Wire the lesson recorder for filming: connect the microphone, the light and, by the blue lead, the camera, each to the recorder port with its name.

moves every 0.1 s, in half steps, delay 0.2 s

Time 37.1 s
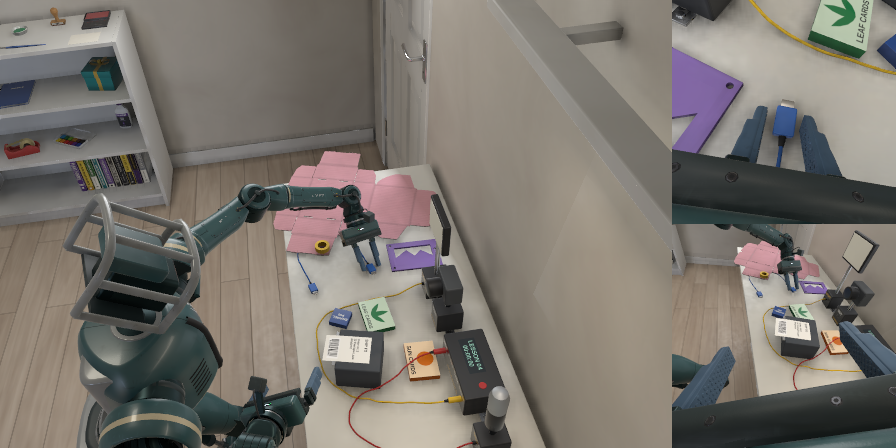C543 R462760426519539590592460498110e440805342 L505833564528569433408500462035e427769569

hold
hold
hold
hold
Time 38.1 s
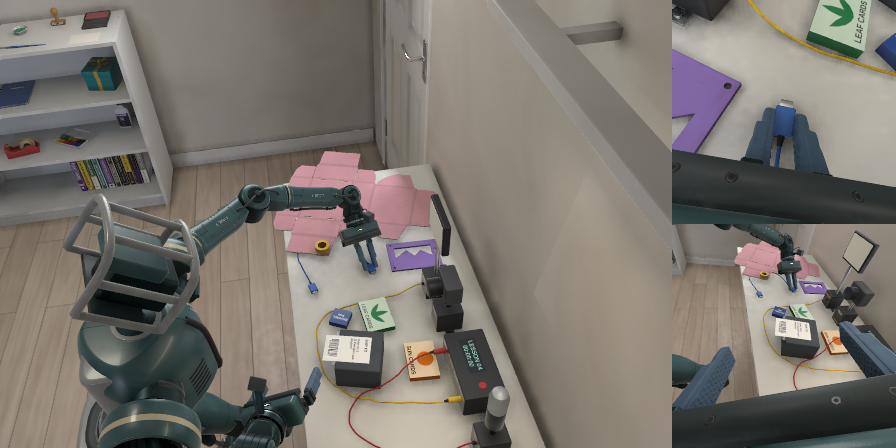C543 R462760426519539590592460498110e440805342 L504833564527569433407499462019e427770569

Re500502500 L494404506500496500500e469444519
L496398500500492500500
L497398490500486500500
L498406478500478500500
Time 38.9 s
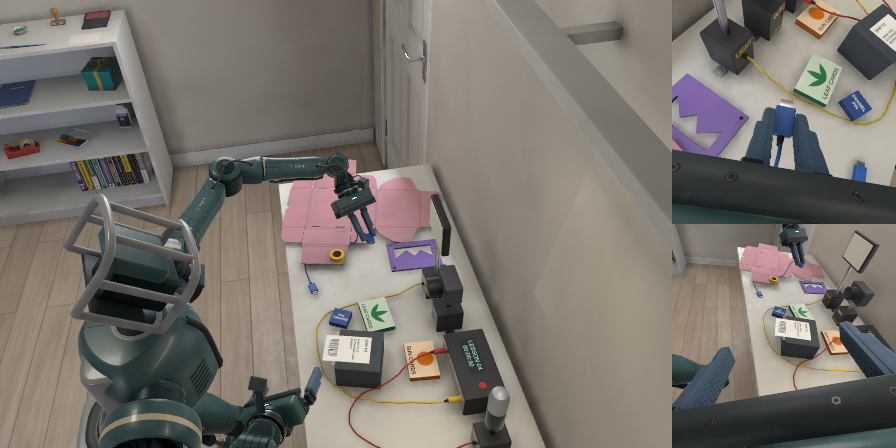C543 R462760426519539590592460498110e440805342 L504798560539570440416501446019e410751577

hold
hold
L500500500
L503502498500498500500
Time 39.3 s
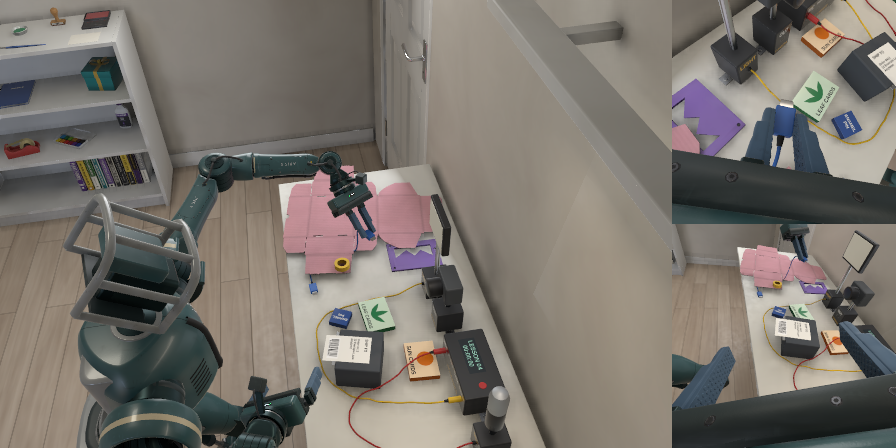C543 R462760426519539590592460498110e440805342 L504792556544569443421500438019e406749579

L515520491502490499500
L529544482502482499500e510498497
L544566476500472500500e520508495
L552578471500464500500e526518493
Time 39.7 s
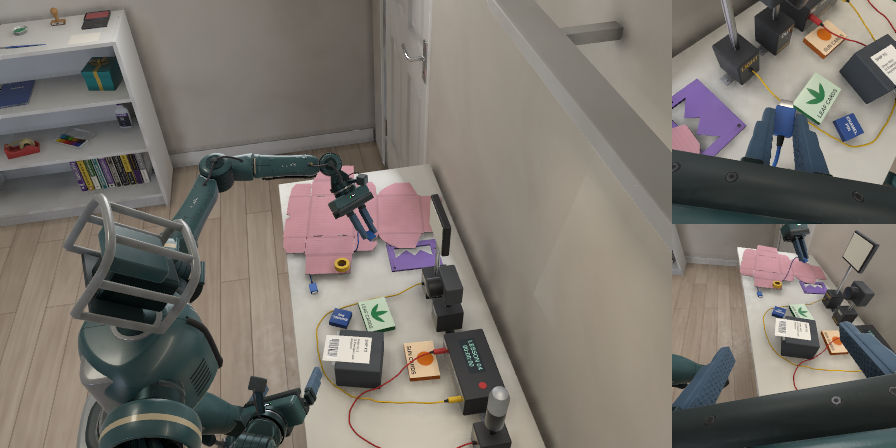C543 R462760426519539590592460498110e440805342 L505794555546569445423500436019e406750579

L549592473500462500500e531518490
L542598477502464499500e537518487
L535598484502466499500e540522485
L526592489502470499500e537522484
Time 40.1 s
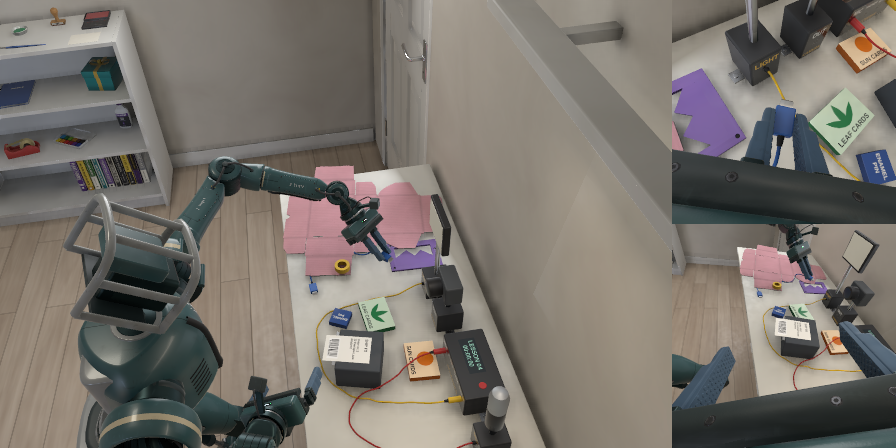C543 R462760426519539590592460498110e440805342 L515810549558569457440500420019e412752577

L516574495500480500500e528524488
L506550499
L502524499
L500508500502500499513
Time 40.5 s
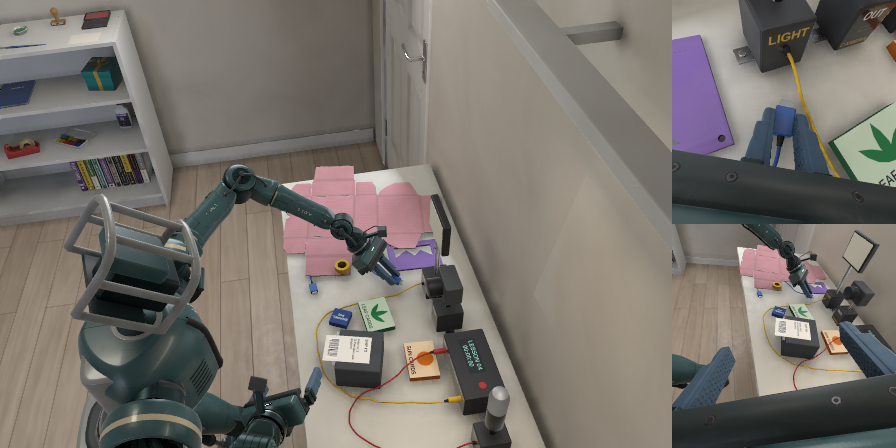C543 R462760426519539590592460498110e440805342 L521829547565570470458500409019e420757574

hold
L498500501500500500500
hold
hold
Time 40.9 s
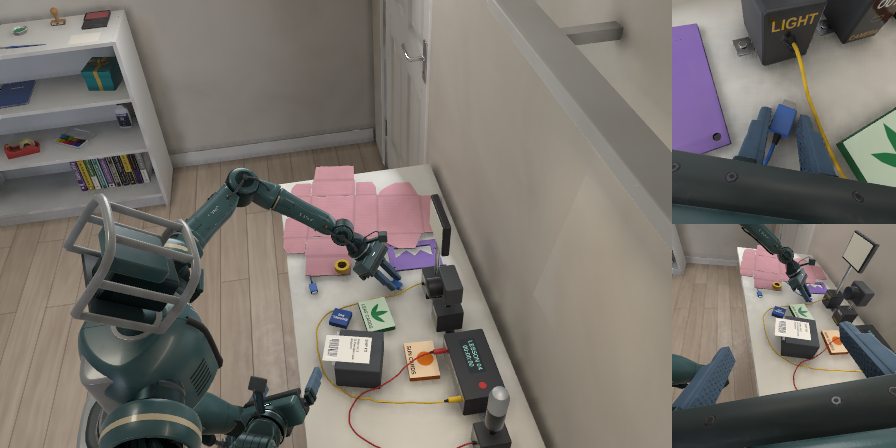C543 R462760426519539590592460498110e440805342 L521832547566569471459501409032e420759573

hold
L496474505500498500500
L489452516500494500483e469480514
L471456548500482500500e449488524
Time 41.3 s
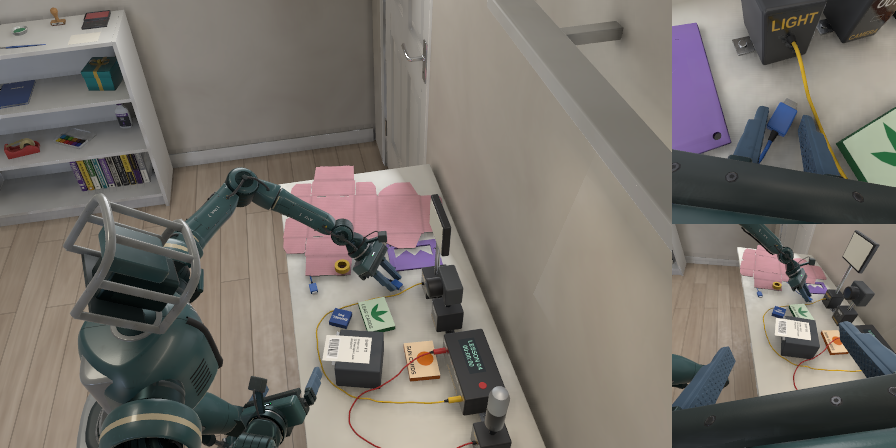C543 R462760426519539590592460498110e440805342 L521832547566570471459500409032e420759574

L455476579500472500475e427498530
L447492593500468500500e420514530
L448500592500468500486e424526525
L456508578500472500500
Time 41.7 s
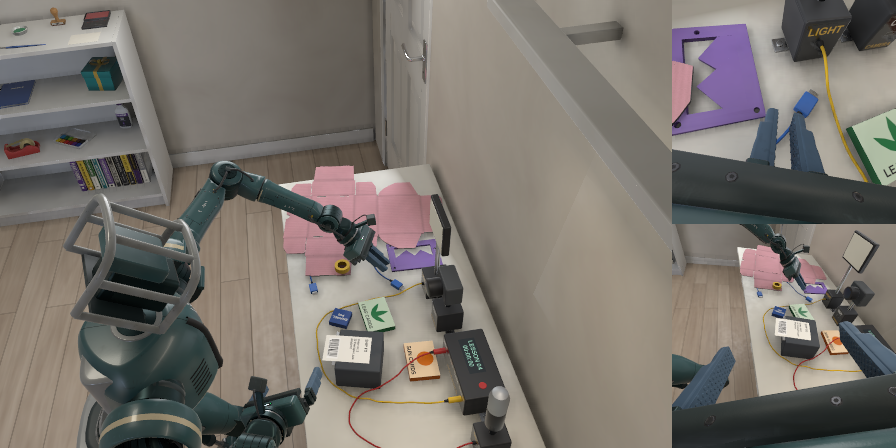C543 R462760426519539590592460498110e440805342 L513824559570569481473500404009e410756578

L467510557500480500500
L484508531500490500500
L495504510
hold
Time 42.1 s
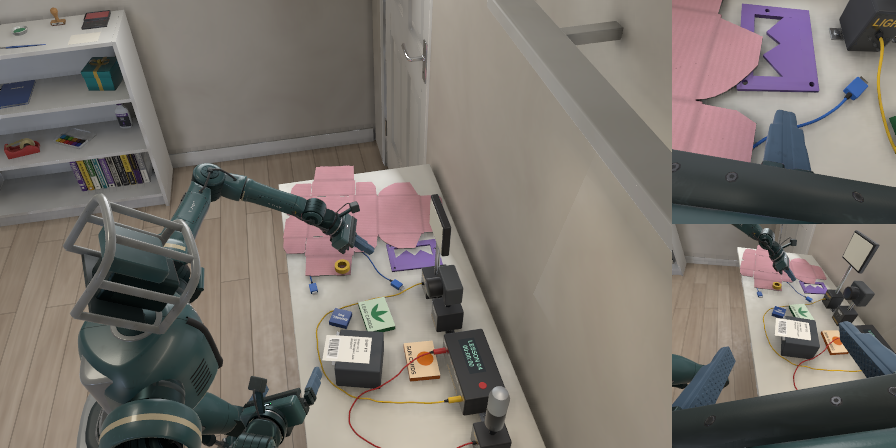C543 R462760426519539590592460498110e440805342 L505825574572569493491500400000e397760582

hold
L510514505
L519528512
L513532511
L502524508
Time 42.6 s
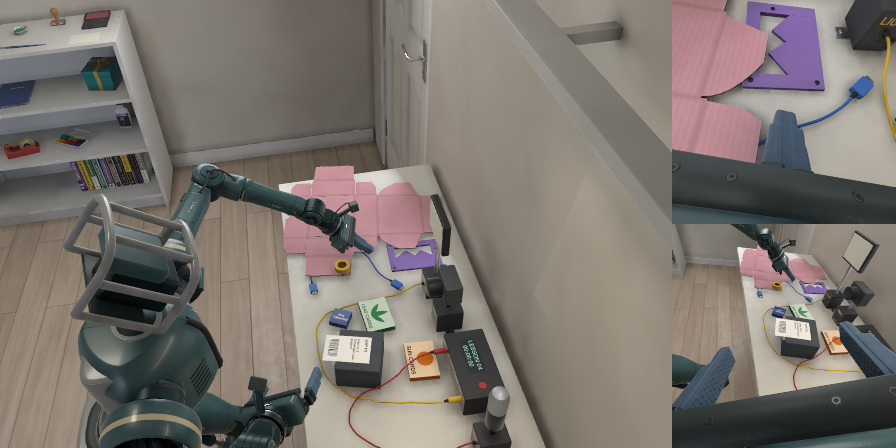C543 R462760426519539590592460498110e440805342 L505827574572569494491500400000e397760582

L495514515
L492504521
L487500529
L484500535
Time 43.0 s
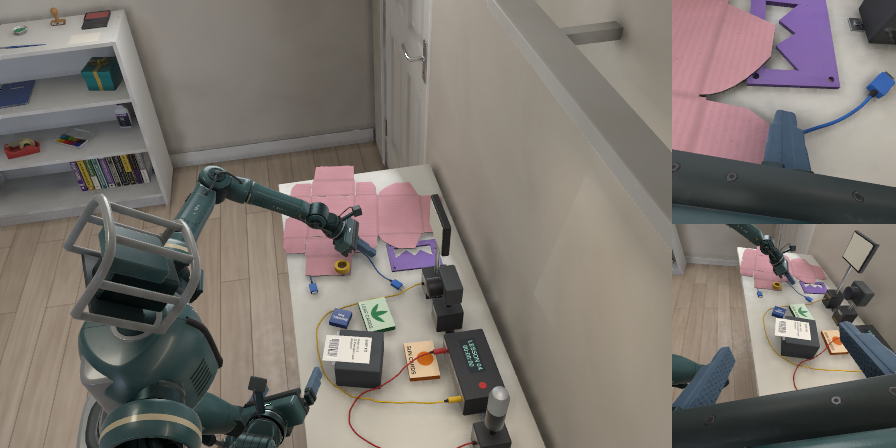C543 R462760426519539590592460498110e440805342 L507832577572569494491500400000e400762581

L483500538
L484502540
L486500539
L486500539
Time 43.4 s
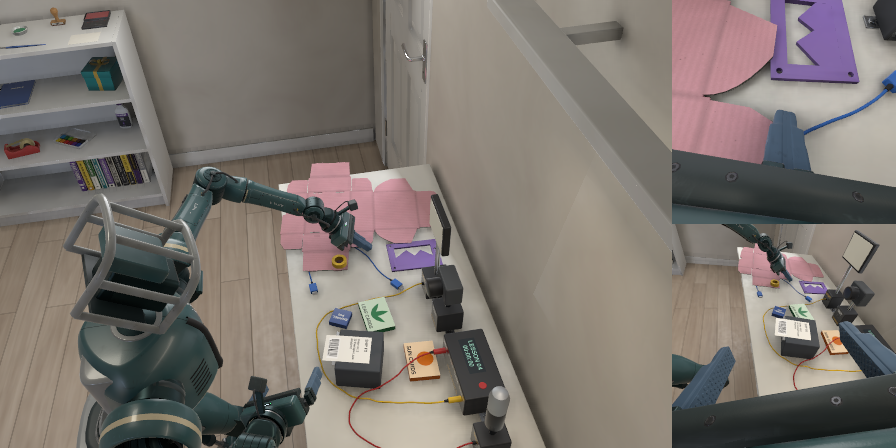C543 R462760426519539590592460498110e440805342 L504832584572569494491500400000e397763582

L485500537498502501500
L485500537
L485500537500500500500
L489500535
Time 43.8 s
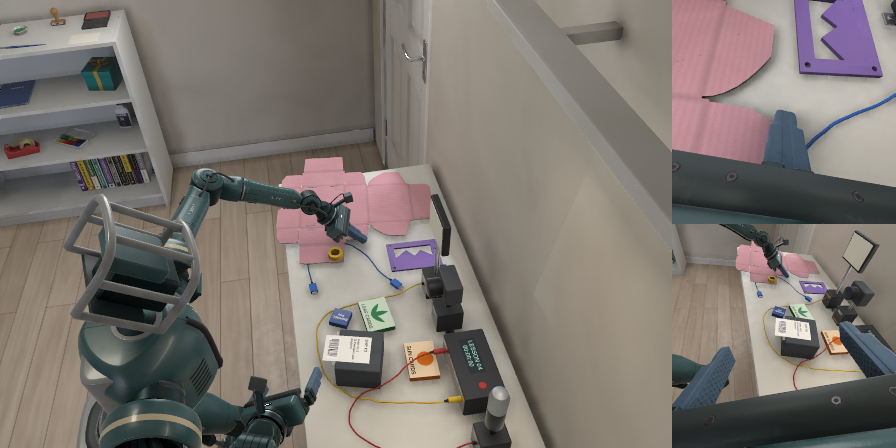C543 R462760426519539590592460498110e440805342 L501832593572569494491500400000e394764582

L492500521
hold
hold
hold
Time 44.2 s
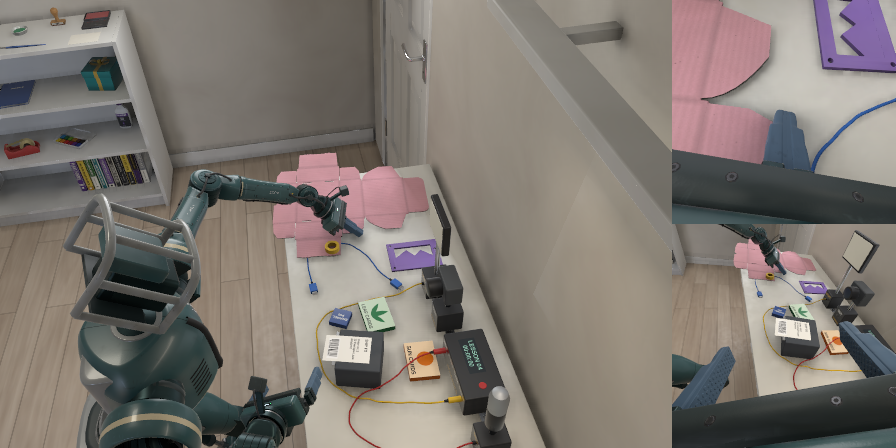C543 R462760426519539590592460498110e440805342 L498832600572569494491500400000e393765582

L497502514
L492502526
L491500531
L492498533
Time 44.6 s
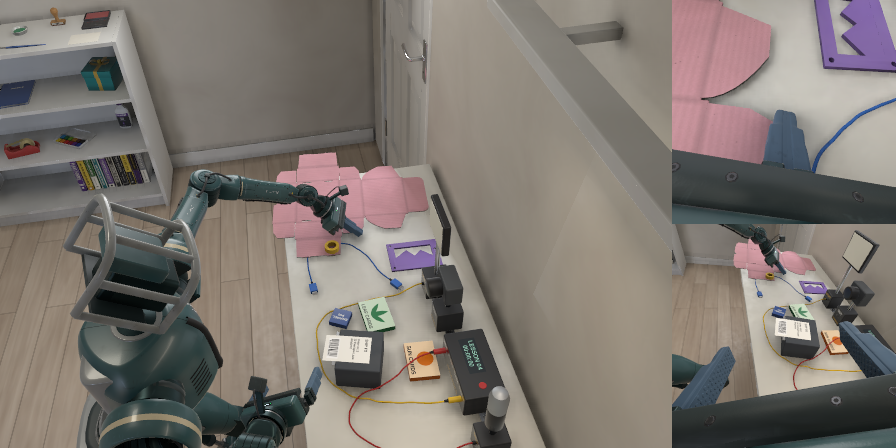C543 R462760426519539590592460498110e440805342 L498832601572569494491500400000e393765582

L491500531
L493500530
L493502530
L493500527499500498500
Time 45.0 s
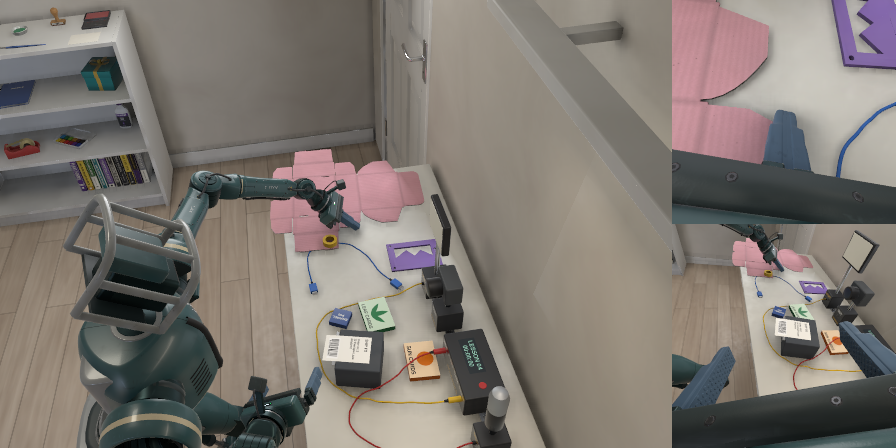C543 R462760426519539590592460498110e440805342 L496832608572569494491500400000e393766582

L494500518
hold
hold
hold
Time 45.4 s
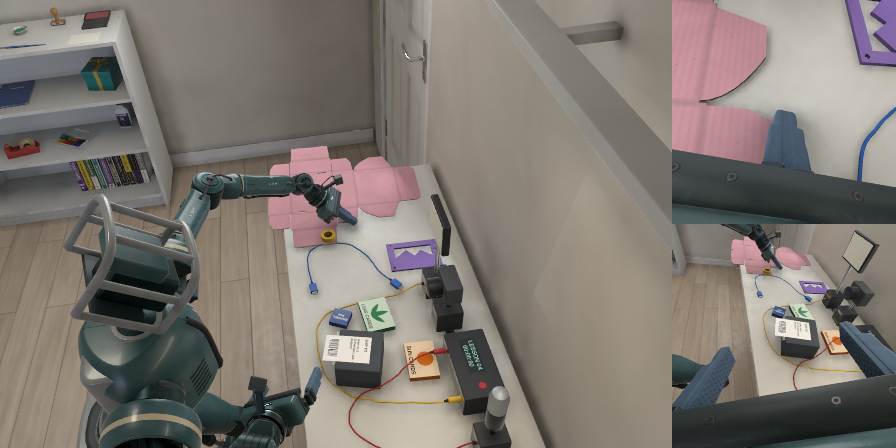C543 R462760426519539590592460498110e440805342 L494832613572569494491500400000e394767582

L499500505
L496500512
L495500515
L496500516
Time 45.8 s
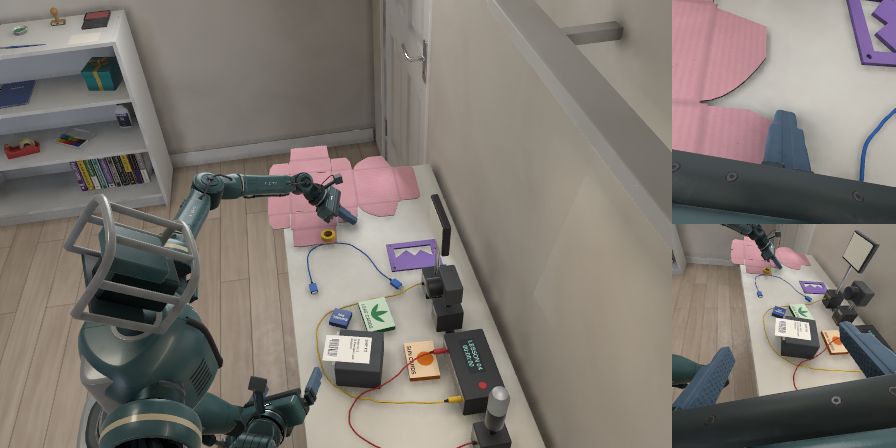C543 R462760426519539590592460498110e440805342 L494832614572569494491500400000e395767582

L493490519
L490484525
L488490533
L488502533
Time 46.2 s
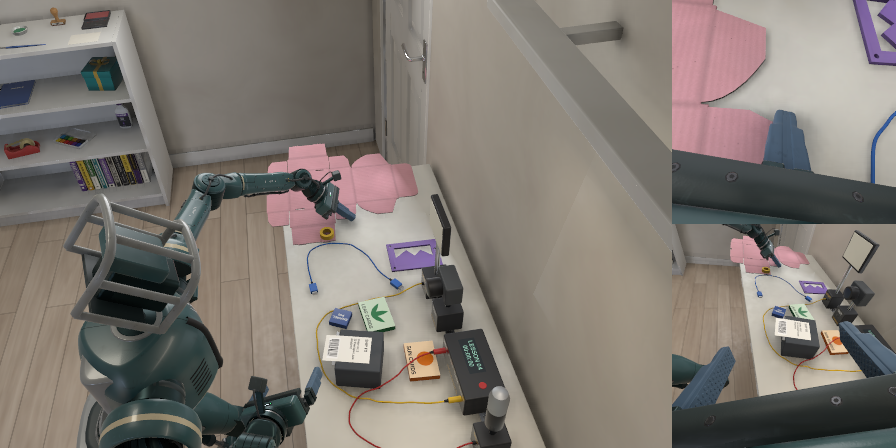C543 R462760426519539590592460498110e440805342 L492831618572569494491500400000e395768582

L492512521
L496514509
L500510504
hold
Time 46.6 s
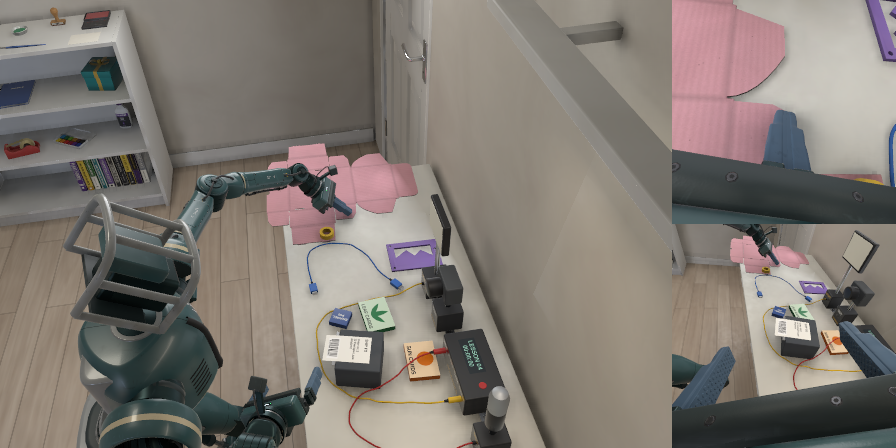C543 R462760426519539590592460498110e440805342 L490831624572569494491500400000e397769581

hold
L502504485
L507504473
L508504467e491488505
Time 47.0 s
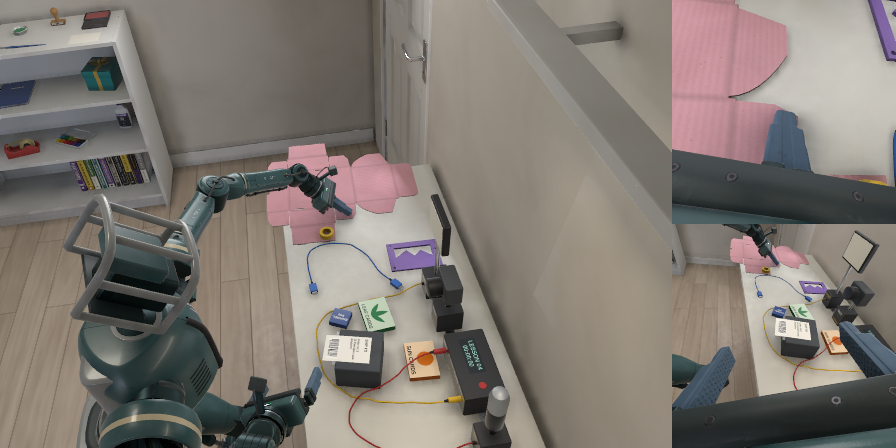C543 R462760426519539590592460498110e440805342 L490832624572569494491500400000e398770581

L508504467
L508504467
L508504467
L510502466
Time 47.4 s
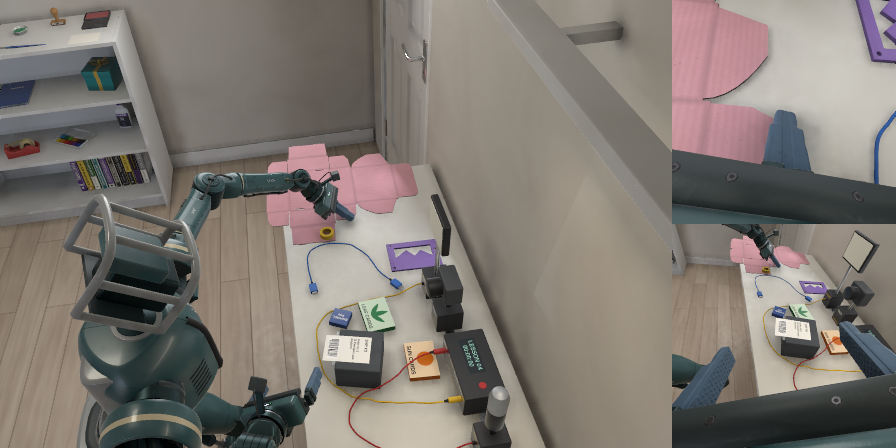C543 R462760426519539590592460498110e440805342 L492832617572569494492500400000e395767582

L509500469
L509500469
L508500471
L506500482
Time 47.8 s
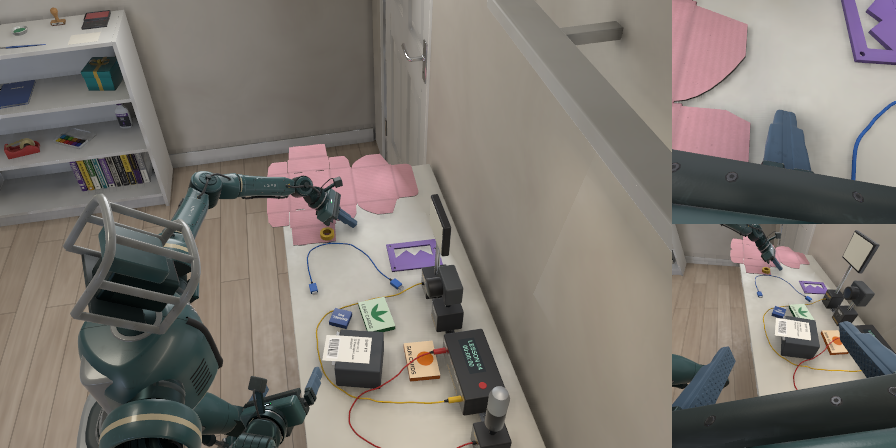C543 R462760426519539590592460498110e440805342 L494832610572569494491500400000e393766582

hold
hold
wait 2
L501476490501500502500
L504450479501502502510
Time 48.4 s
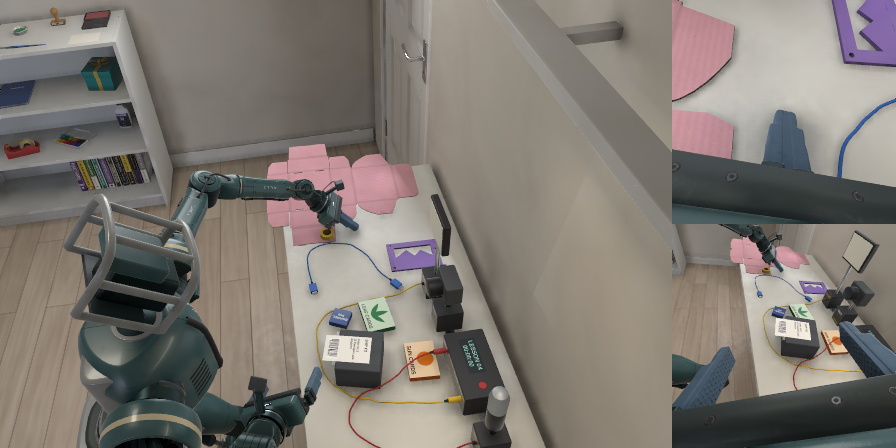C543 R462760426519539590592460498110e440805342 L495832607572569494491500400000e393766582

L515442456500512500509
L527450432500522500519
L535468415500530500500
L538484409500536500521
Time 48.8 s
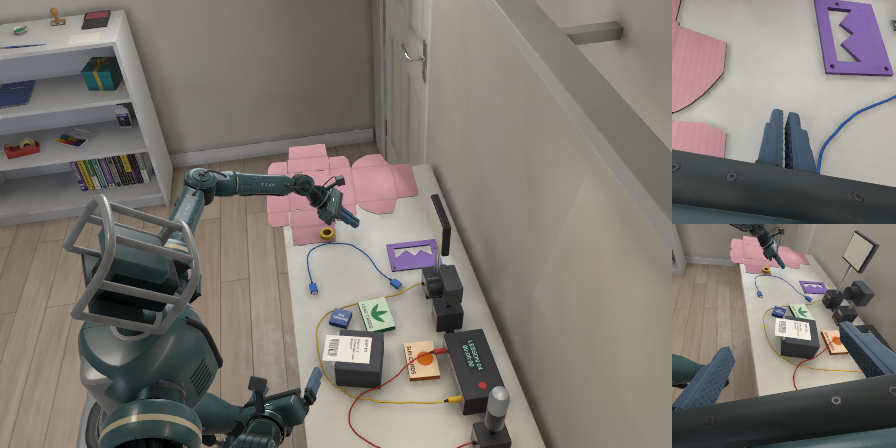C543 R462760426519539590592460498110e440805342 L496824602572569491487500401008e390764583

L540490408498538501500
L541492410498536501513e553496491
L541494410500536500500e557496486
L540496408499538498505e558500484
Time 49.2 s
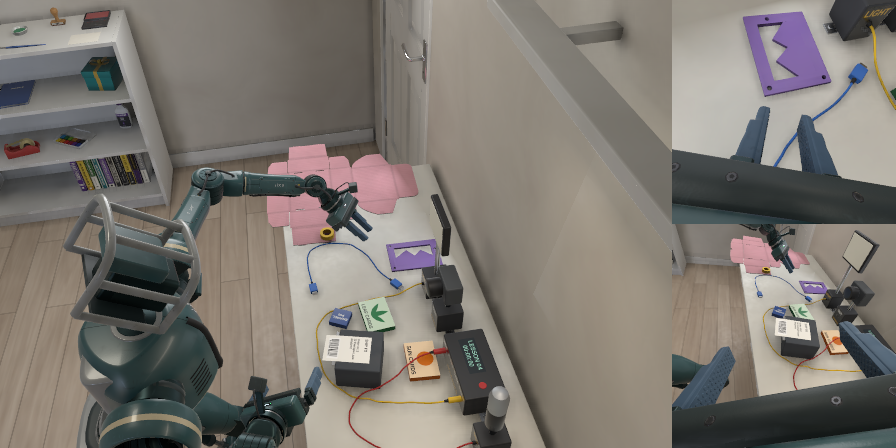C543 R462760426519539590592460498110e440805342 L505819583567570474463500407030e397763582

L539510406500536500500
L539520411500532500500
L532526426500524500500
L522526447500516500500
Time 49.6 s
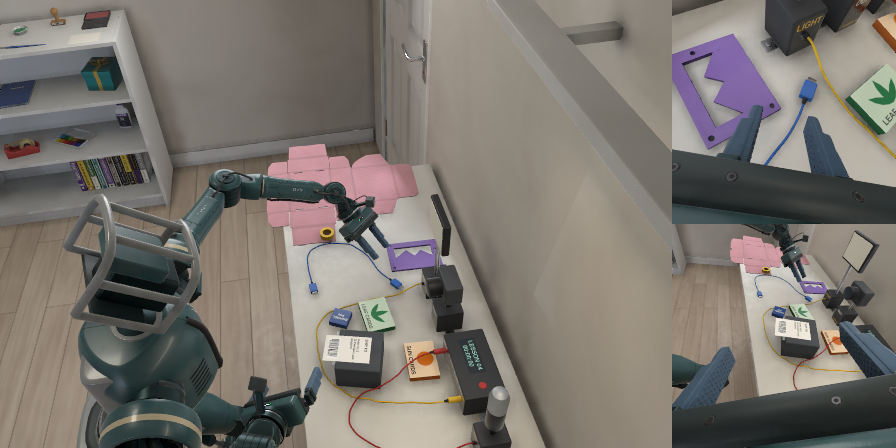C543 R462760426519539590592460498110e440805342 L513819563557570456439500421044e410763578

L511514472
L504504491
hold
hold
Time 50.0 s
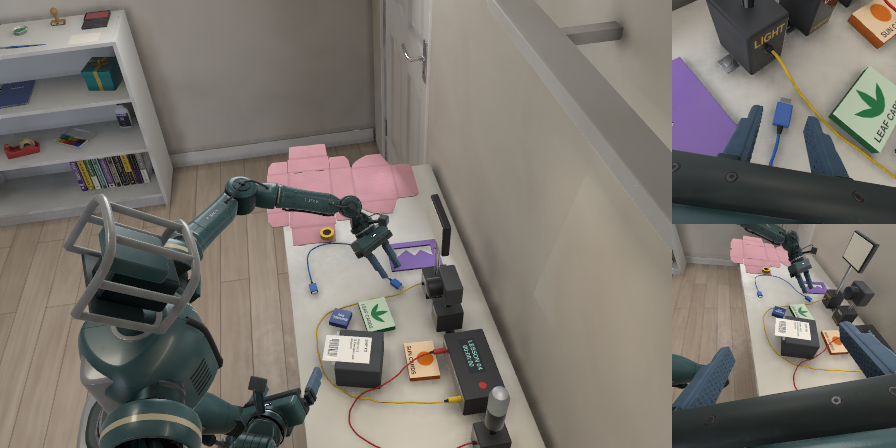C543 R462760426519539590592460498110e440805342 L519824551551570449429500429044e419766574

hold
hold
hold
L499500503
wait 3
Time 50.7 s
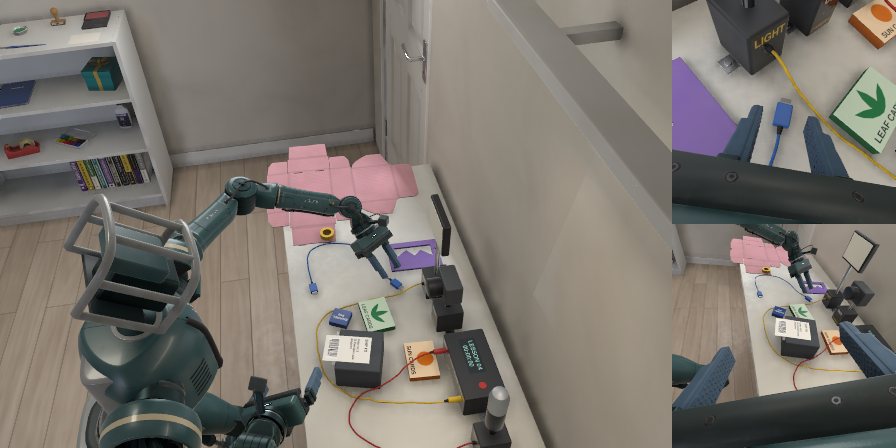C543 R462760426519539590592460498110e440805342 L519824551551570450430500429044e419766574

L508522490500504500492
L517542482500506500491
L516546481498506501500
L511534487
L505518492
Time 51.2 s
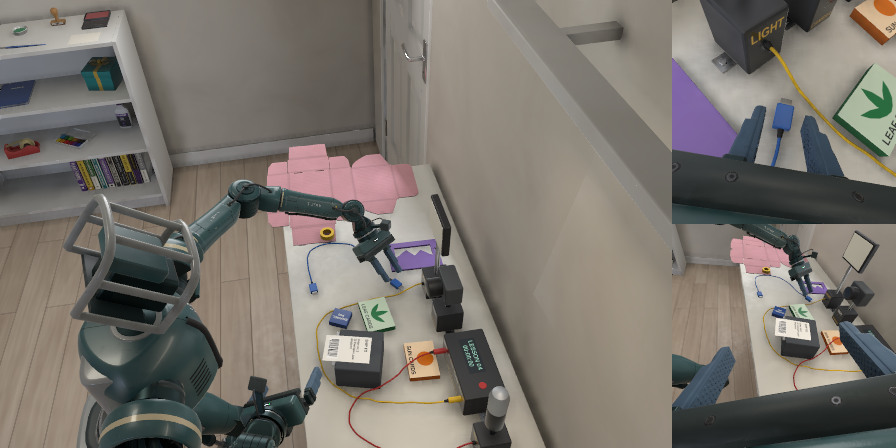C543 R462760426519539590592460498110e440805342 L521828549550570448428500431035e422769572

hold
hold
L502504499502500499465
hold
hold
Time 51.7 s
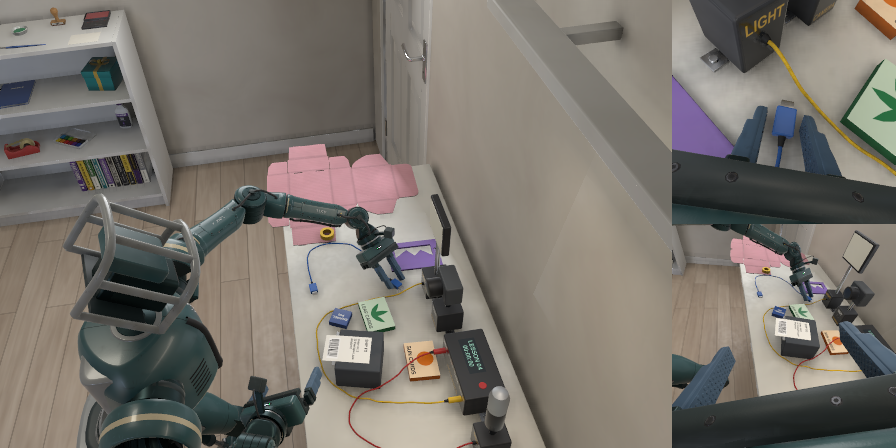C543 R462760426519539590592460498110e440805342 L522832548549569447427500432035e424772570

L503504501500500500500
L501504502
hold
hold
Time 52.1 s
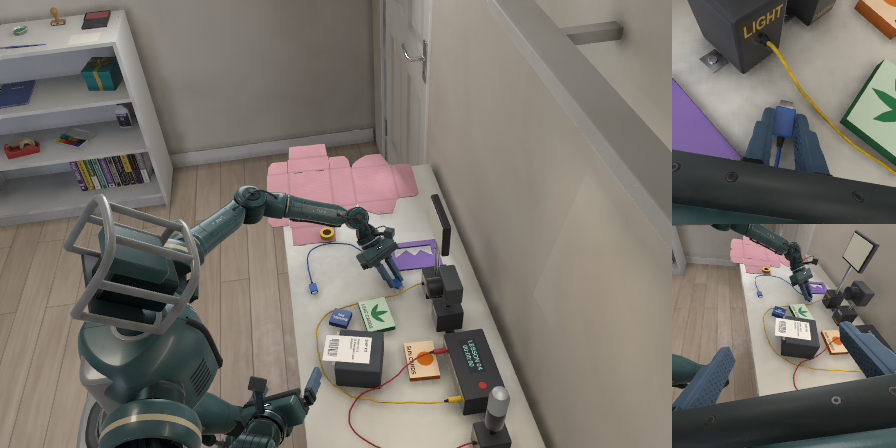C543 R462760426519539590592460498110e440805342 L522832548549569447427500432020e425772570

hold
L502478496500498500500
L503452489500494500500
L504432476502486499500
L507432465503478501500
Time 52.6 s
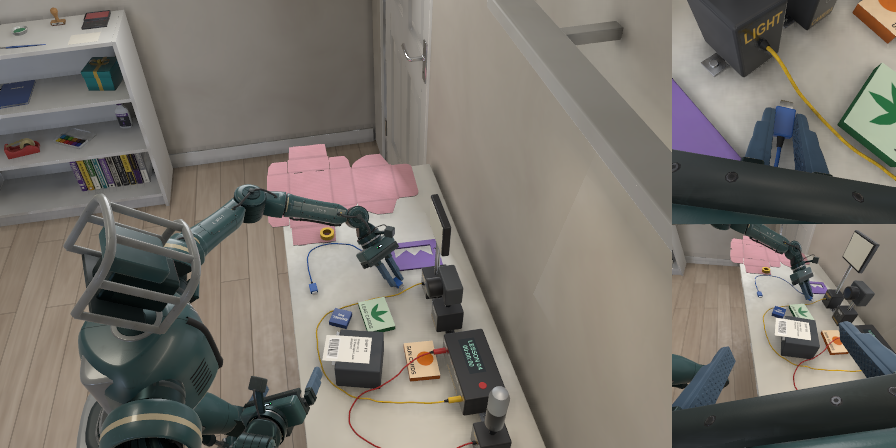C543 R462760426519539590592460498110e440805342 L522829547550569447427500431019e424771571

Re500498500 L511456460501470502500e491448505
L512486458500466500500
L512500458502464499500
L511502460502464499500
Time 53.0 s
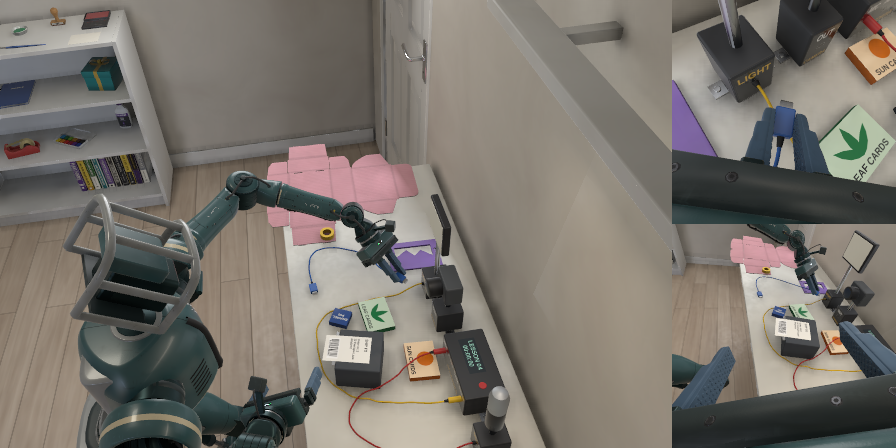C543 R462760426519539590592460498110e440805342 L524818539558570458441500419019e421761573

L510500466499468498500
L508502474499474498500e531448470
L507502477500476500500e528458469
L506504471500474500500e524486478
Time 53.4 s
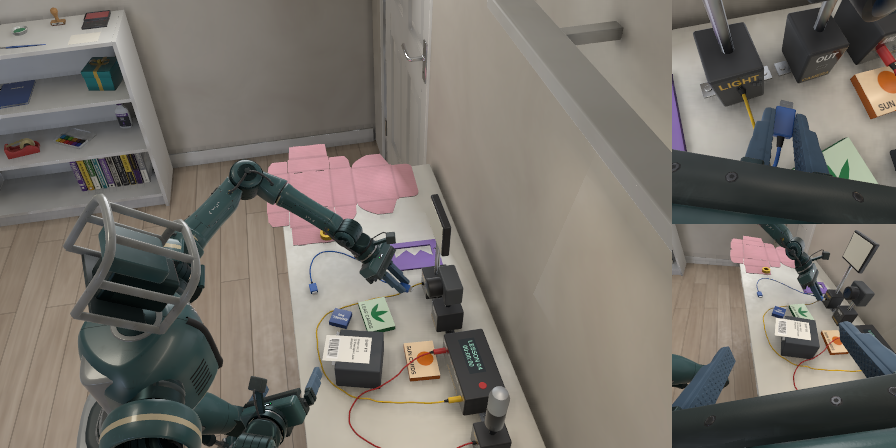C543 R462760426519539590592460498110e440805342 L526819531567569473462501408019e426749569

L508504463500468500500e522522489
L511504460499462498500
L513502459499460498500
L512504455498462497500
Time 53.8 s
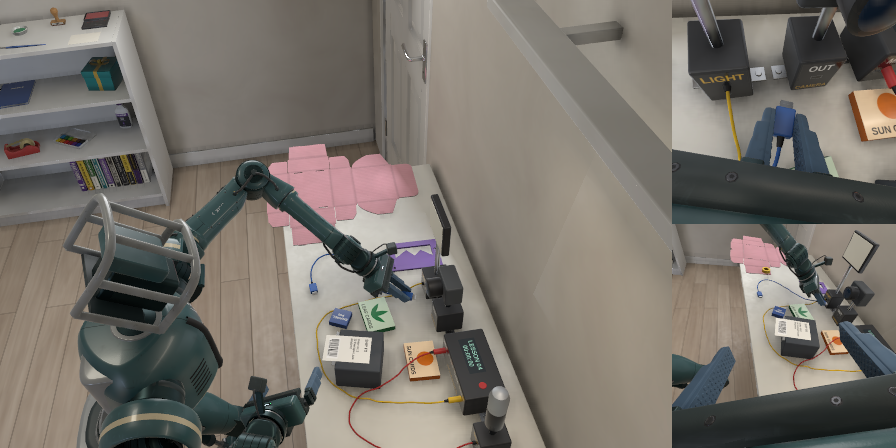C543 R462760426519539590592460498110e440805342 L527820523570570487481500402019e431746565

L510510452498464497500
L516518460499472498500
L527522474500484500500
L525516487500492500500
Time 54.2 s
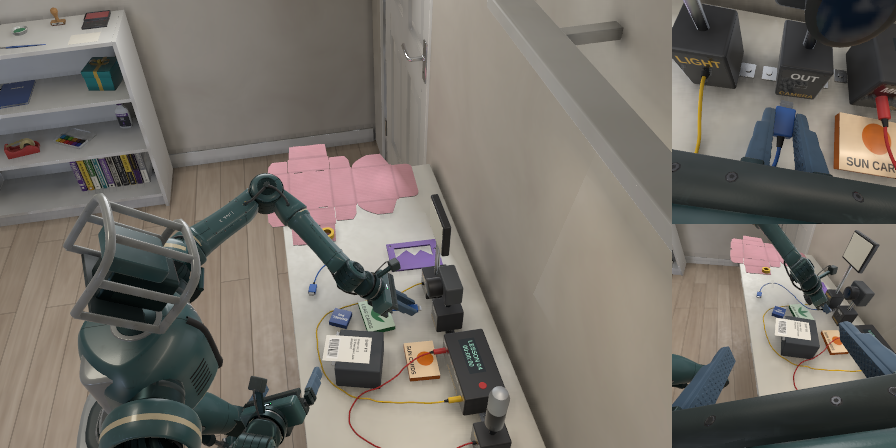C543 R462760426519539590592460498110e440805342 L530822514572569506508500400019e440752558

L511506495
hold
hold
hold
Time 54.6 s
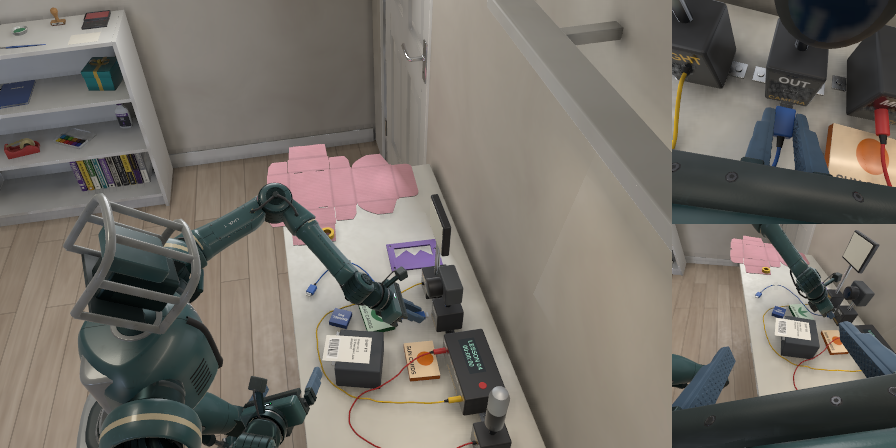C543 R462760426519539590592460498110e440805342 L534825511571569510514500401019e445755552

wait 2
L513504499
L527508498500498500500
L525506499
L514502501e507498489
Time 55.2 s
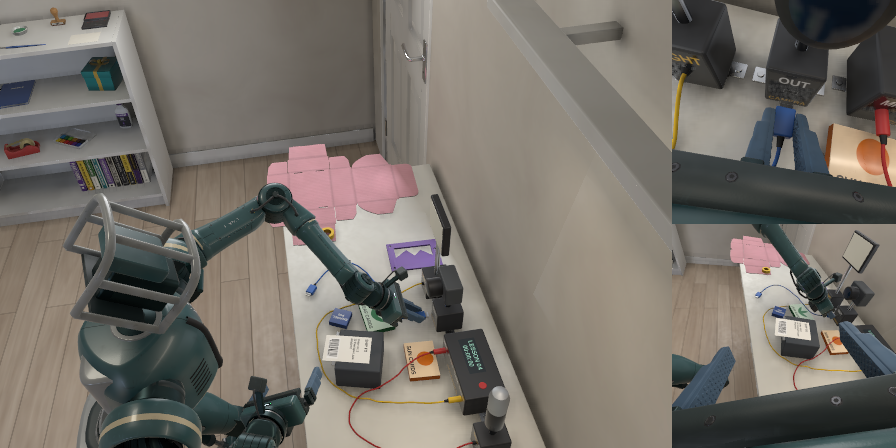C543 R462760426519539590592460498110e440805342 L535825511571569510514500401019e446756551

L511500503e505496492
L511500503501500497500e502500496
L510500501
hold
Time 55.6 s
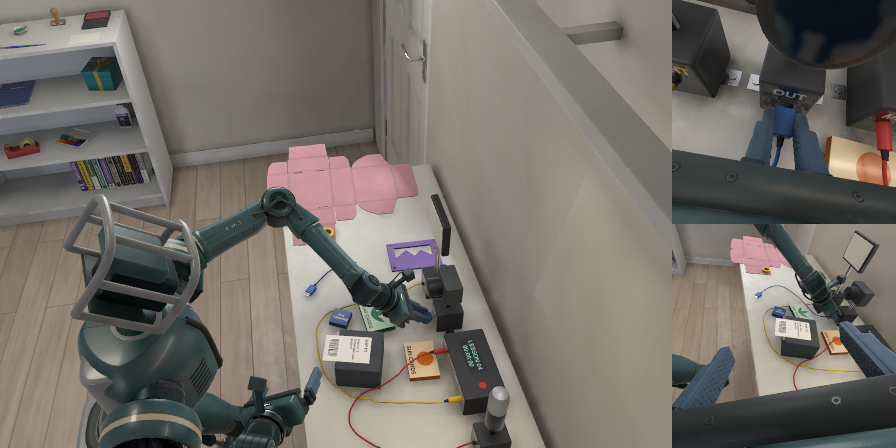C543 R462760426519539590592460498110e440805342 L538826511571569510515500401019e447756549

hold
L514500503
L519500505
L524500504
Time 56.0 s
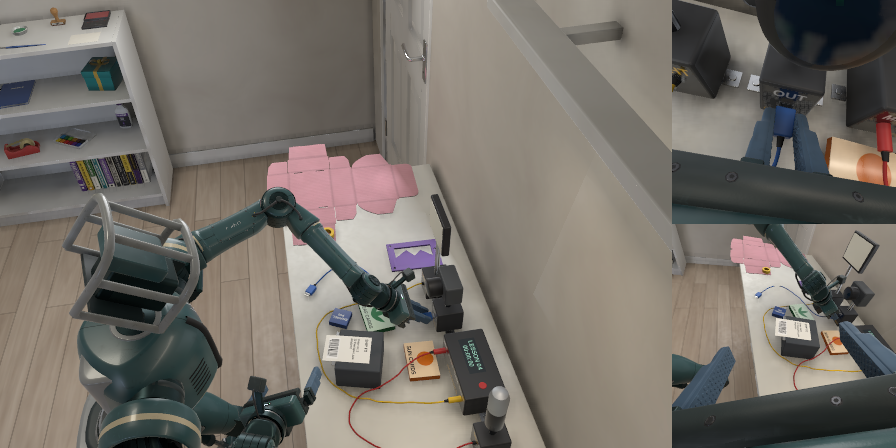C543 R462760426519539590592460498110e440805342 L538826511571569511515500401019e448756548

L529500506501500495500
hold
L529500506
hold
hold
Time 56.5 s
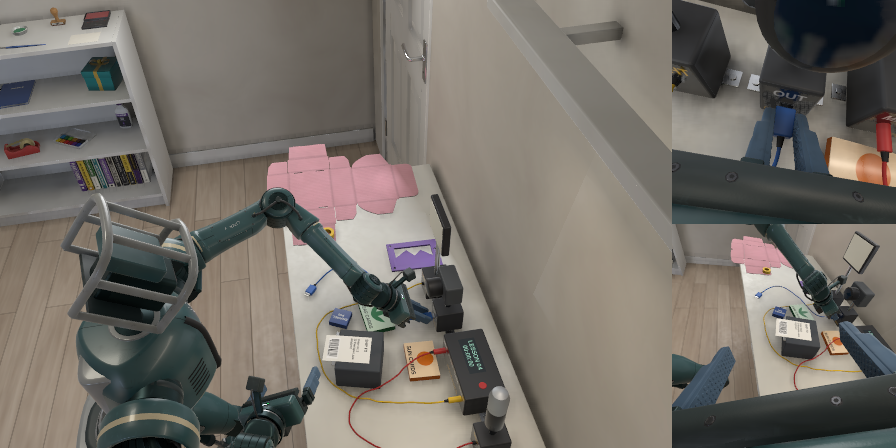C543 R461760426519539590591460498110e440805342 L538826511571570510515500401019e448756548

L525500503501500495500
L526498505500500493500
hold
L526498505
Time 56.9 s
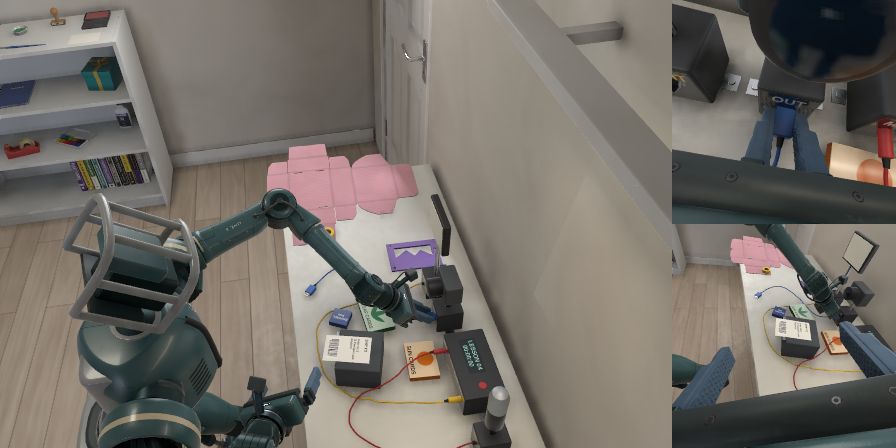C543 R462760426519539590592460498110e440805342 L540826512571569511515500401019e448757547

hold
hold
L518498503501500495500
L511498503501500497500
L504498500
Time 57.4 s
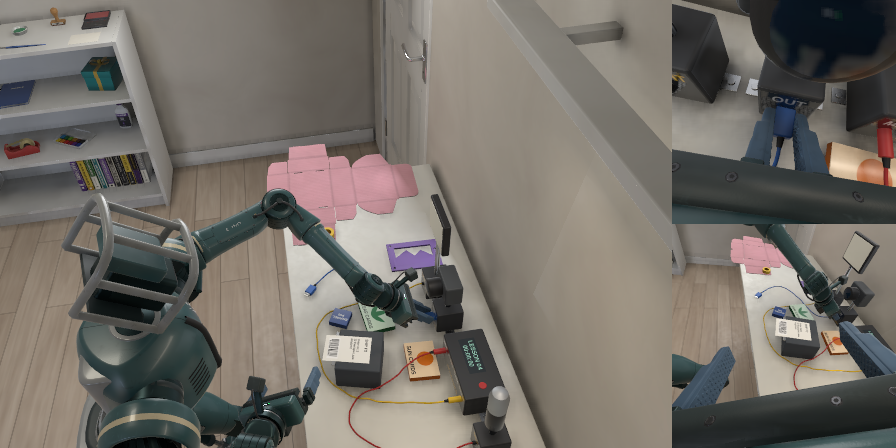C543 R462760426519539590592460498110e440805342 L540826512571569510514500401019e448757548

L497500499500500500500
hold
hold
L499500498500500500507
